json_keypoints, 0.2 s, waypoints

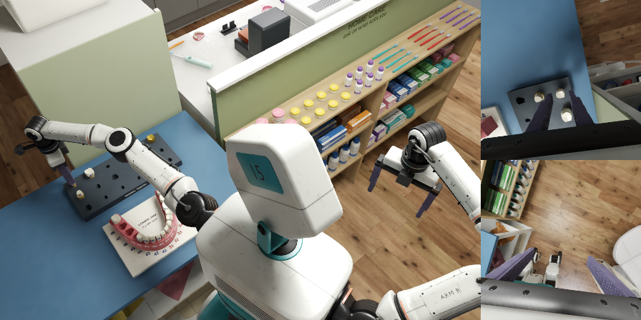R 412 -155 293, 0 0 -100, 0 -100 0, 128. L -29 832 85, 0 0 -100, 36 93 0, 39. Base. Camera -284 -199 1235, 47 40 -79, 61 -79 -4
{"right": {"points": [412.0, -154.6, 412.7, 412.1, -80.6, 292.7, 412.1, -228.6, 292.7]}, "left": {"points": [-28.9, 831.6, 204.7, -18.4, 859.8, 84.8, -39.5, 804.5, 84.5]}, "base": [0.0, 0.0, 0.000]}

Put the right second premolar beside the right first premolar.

{"right": {"points": [412.1, -154.2, 412.1, 412.1, -80.2, 292.1, 412.1, -228.2, 292.1]}, "left": {"points": [-28.7, 831.6, 180.7, -18.4, 859.8, 60.8, -39.5, 804.5, 60.6]}}
